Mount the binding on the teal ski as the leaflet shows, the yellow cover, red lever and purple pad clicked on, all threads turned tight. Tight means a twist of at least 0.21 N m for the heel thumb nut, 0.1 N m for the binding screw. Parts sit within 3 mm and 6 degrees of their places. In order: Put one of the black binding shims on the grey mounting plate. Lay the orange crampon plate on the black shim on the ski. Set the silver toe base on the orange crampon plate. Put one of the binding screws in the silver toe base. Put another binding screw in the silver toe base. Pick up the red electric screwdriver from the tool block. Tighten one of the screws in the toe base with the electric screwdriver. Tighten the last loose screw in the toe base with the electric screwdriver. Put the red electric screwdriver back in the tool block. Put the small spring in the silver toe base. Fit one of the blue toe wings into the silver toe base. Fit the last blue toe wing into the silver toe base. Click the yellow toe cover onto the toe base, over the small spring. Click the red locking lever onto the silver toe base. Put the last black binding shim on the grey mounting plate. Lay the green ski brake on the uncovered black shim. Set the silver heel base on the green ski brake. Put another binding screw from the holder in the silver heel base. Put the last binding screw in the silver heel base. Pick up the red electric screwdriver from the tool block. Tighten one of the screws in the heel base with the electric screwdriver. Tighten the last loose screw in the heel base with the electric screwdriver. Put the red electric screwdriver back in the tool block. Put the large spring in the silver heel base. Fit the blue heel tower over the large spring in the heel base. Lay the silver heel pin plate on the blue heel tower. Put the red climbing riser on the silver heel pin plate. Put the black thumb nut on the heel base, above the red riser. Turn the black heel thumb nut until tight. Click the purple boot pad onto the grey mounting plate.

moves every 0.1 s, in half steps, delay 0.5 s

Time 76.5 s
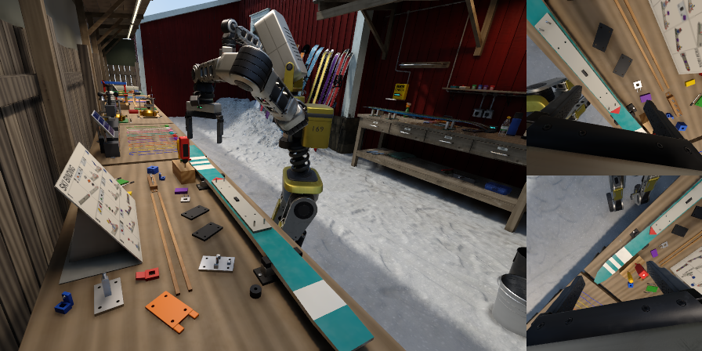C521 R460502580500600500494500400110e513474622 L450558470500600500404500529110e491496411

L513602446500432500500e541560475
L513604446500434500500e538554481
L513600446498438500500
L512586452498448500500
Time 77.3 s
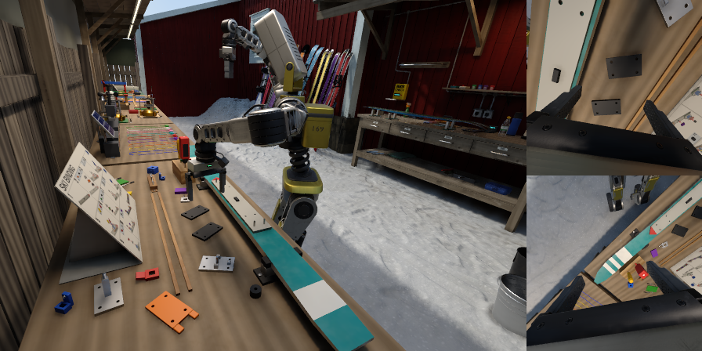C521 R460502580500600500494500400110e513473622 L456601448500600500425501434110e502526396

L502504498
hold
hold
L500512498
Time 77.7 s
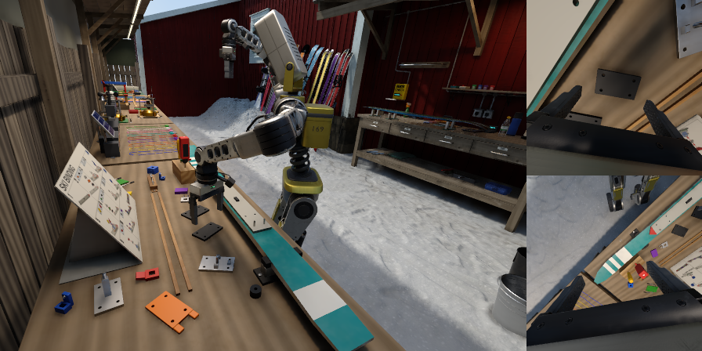C521 R460502580500600500494500400110e513473622 L458615439500600500446500416110e507531395

L500526498500498500500
L500542498
Re498500500 L498550498e481516507
L498546500e483518506
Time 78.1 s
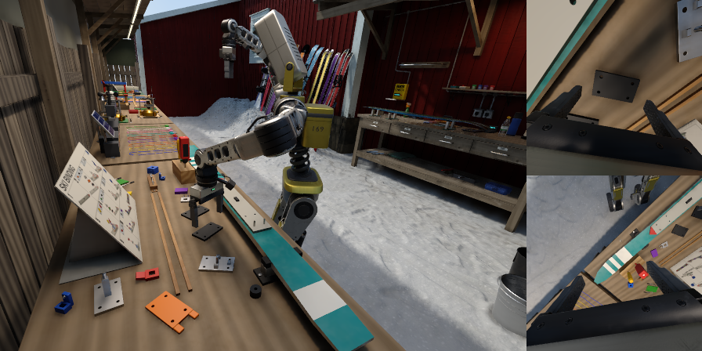C521 R460502580500600500494500400110e513473622 L458616439500600500447500415110e507531395

L500534500e488510504
L500516500e494506503
hold
hold
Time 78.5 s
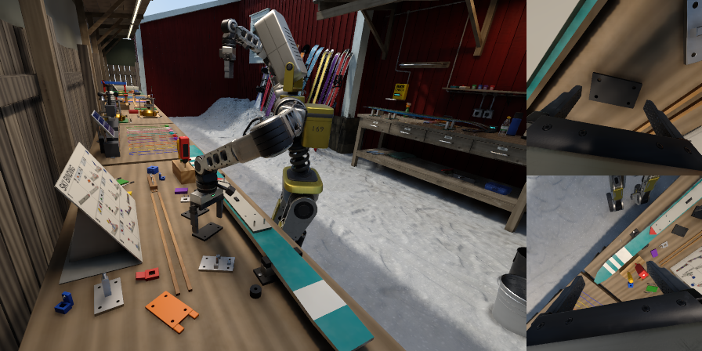C521 R460502580500600500494500400110e513473622 L458622438500600500447500415110e505532396

hold
L500500500500500500460
L500500500500500500460
L500500500500500500460
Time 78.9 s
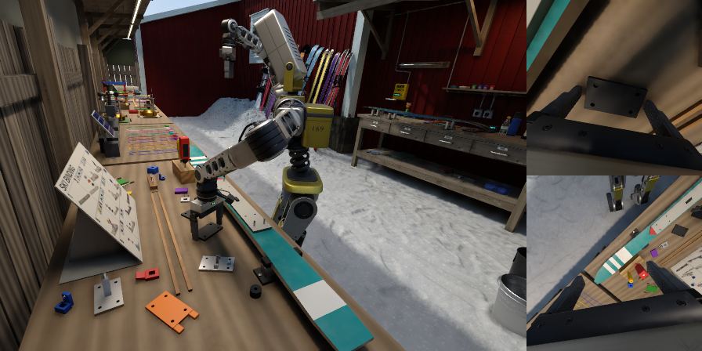C521 R460502580500600500494500400110e513474622 L458628438500600500447500415110e502535397

L500500500500500500490
L500500500500500500490
L500500500500500500490
hold
hold
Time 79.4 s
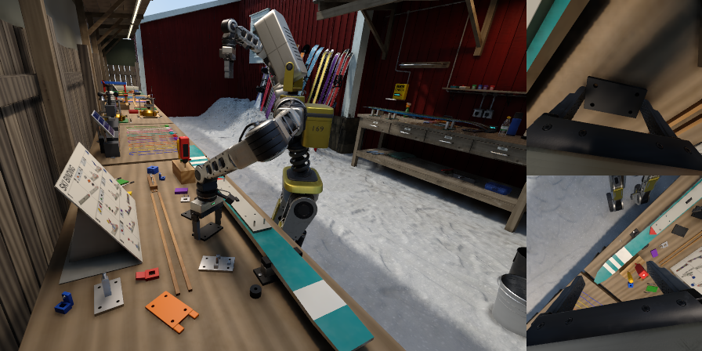C521 R460502580500600500494500400110e513474622 L458628438500600500447500415095e502535396

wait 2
L500492500500502500500
L500480502500506500500
L499458510500522500500
L499438522500544500500
L499430540500560500500
L499434559500568500500
L501446570500572500500
L500456575500574500500
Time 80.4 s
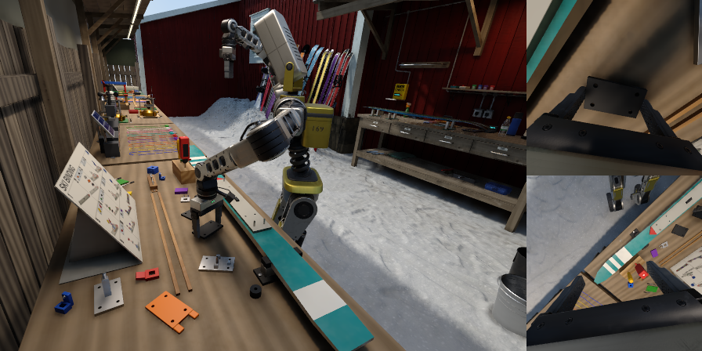C521 R459502580500600500494500400110e512474622 L458625439500600500444500417095e503534396

Re502500500 L500466577500574498500e435482529
L498472579500574498500e428478534
L500476581500574500500
L501480583500574500500
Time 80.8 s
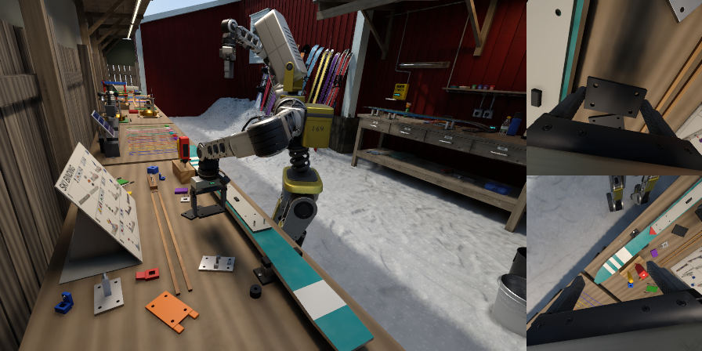C521 R460502580500600500494500400110e512474622 L458611449499600500414500450095e503532396

L501486583500574500500
L499490585502574500500e429486562
L499492587502574500500
L499496589500572500500
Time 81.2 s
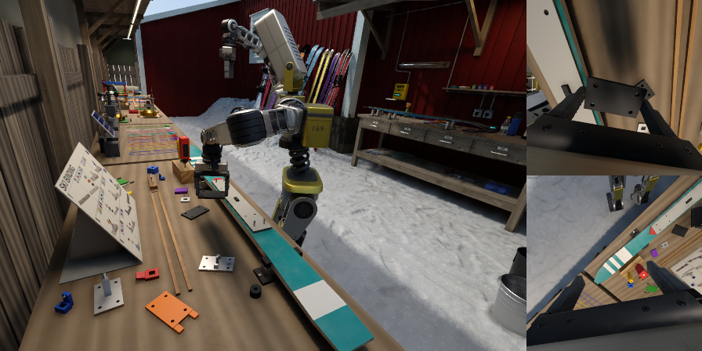C521 R459502580500600500494500400110e513473622 L458604465500600499400500503095e490529402

L499502585500564500500
L500508575502554500500
L499510555502538500500
L500510532500524500500
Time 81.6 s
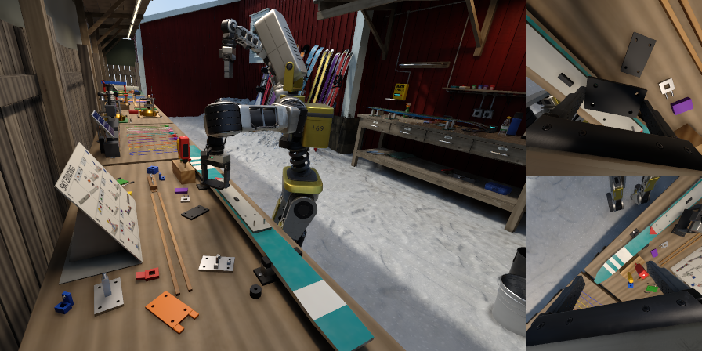C521 R459502580500600500494500400110e513473622 L458601485500600500421500561095e470526418

L500506514
hold
hold
hold
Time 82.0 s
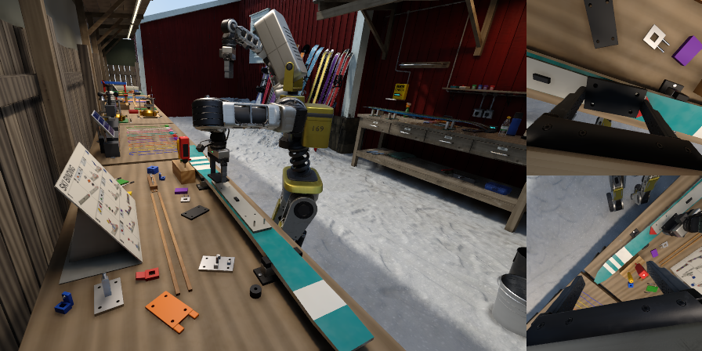C521 R459502580500600500494500400110e513473622 L458602501500600500451500587095e460526432

hold
L511502505500500502500
L521504509
L521510509
L513516506
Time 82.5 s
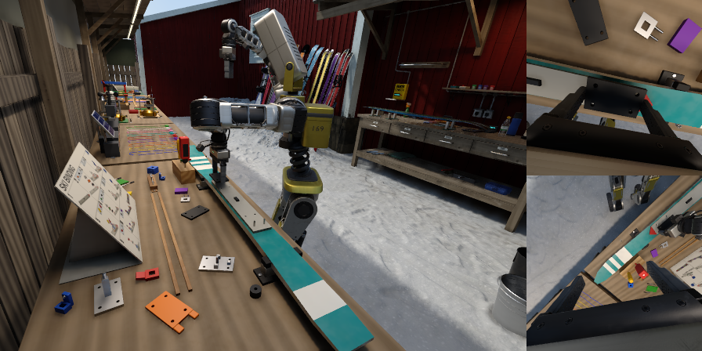C521 R460502580500600500494500400110e513473622 L458603503500600500455500589095e459527434

L506522501
L502524500
L500524500500500502500e497508508
L500524500
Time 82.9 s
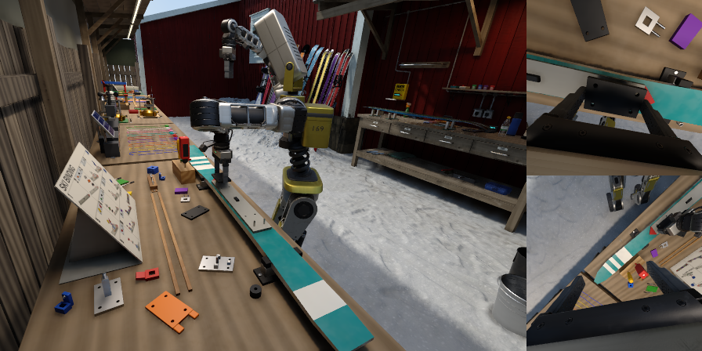C521 R460502580500600500494500400110e513473622 L461604504499600500455500589095e459527435

L500516500
hold
hold
L500502500500500500510
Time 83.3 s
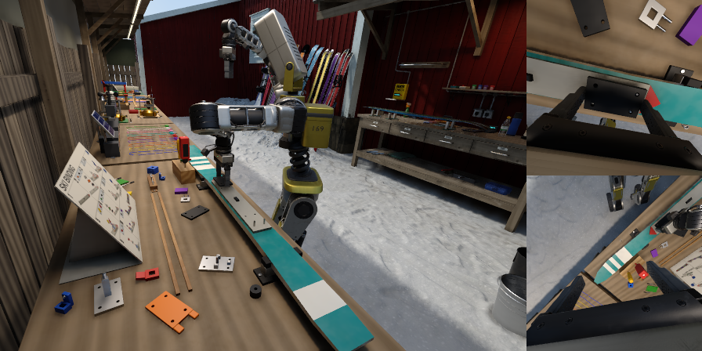C521 R460502580500600500494500400110e513473622 L462609505499600500455500589095e458530437

L500502500500500500508
hold
hold
L500496500
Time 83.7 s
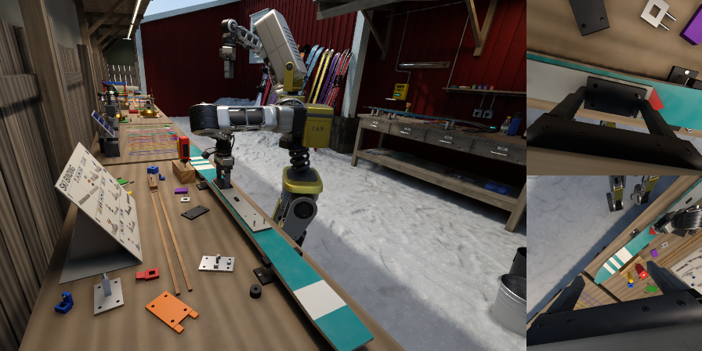C521 R460502580500600500494500400110e513473622 L462611505499600499455500589095e457531437

L500488500
L498468486500492500500
L497442460500480500500
L495436428500468500500
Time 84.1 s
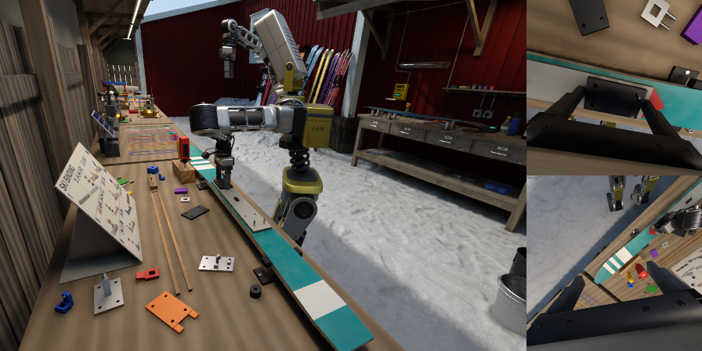C521 R460502580500600500494500400110e513473622 L462611505499600499455500589103e457531438

L493450396500458500500
L492468376500452500467
L491482368500450498500e613496391
L491492368500448498500e619508408
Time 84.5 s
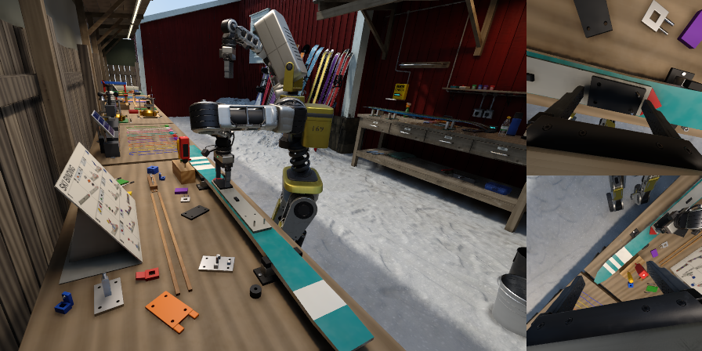C521 R459502581500600500494500400110e513473622 L462606503499600499451500587103e458529436

L491498368500448500500e625516423
L491502366498446500500e623520438
L491506368500444500500
L491510368498444498500
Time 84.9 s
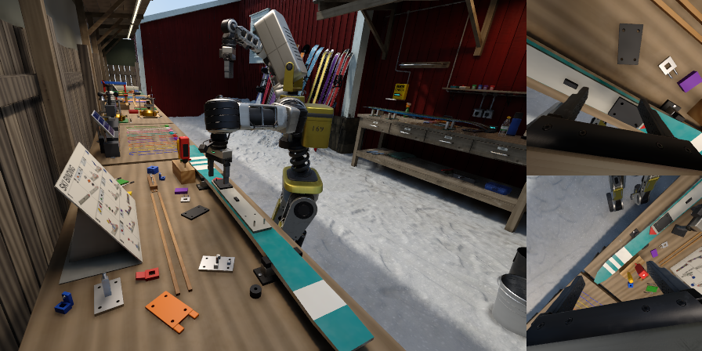C521 R459502580500600500494500400110e513473622 L460597480499600500427499568073e473524415

L489512368498444498500
L489512370498444500500
L491516370500442500500
L489518370500442500500
